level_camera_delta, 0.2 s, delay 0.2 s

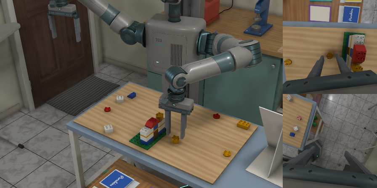R -392 739 1778, 0 100 0, -91 0 41, 128. L 109 956 1262, 0 100 0, -90 0 44, 50. Base. Camera 1009, -2 52 86, 100 3 0

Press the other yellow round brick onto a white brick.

R500500500500500500500 L500525499500500500486 B500500500
